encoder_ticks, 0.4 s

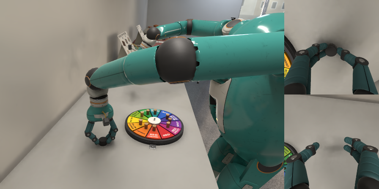R joints 66 77 -61 113 -112 63 -44, 514 -280 149, 47 9 -88, 19 -98 0, 63, tips 0 -41 145, 12 40 146, -12 40 146. L joints 88 38 -96 64 -79 68 71, 549 158 23, -4 -1 -100, 87 48 -4, 23, tips 0 21 145, 12 -18 146, -12 -20 147. Torso joints 487. Base. Camera 377 701 460, 6 -91 -41, -99 -9 5
2794,2927,1354,3339,769,2763,1546,63,0,-41,145,12,40,146,-12,40,146,3048,2478,958,2777,1152,2821,2851,23,0,21,145,12,-18,146,-12,-20,147,487,0,0,2048

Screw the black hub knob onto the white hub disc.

2794,2926,1353,3338,769,2763,1546,63,0,-41,145,12,40,146,-12,40,146,3134,2538,945,2925,1179,2840,3058,8,0,11,142,12,-11,144,-12,-11,144,487,0,0,2048
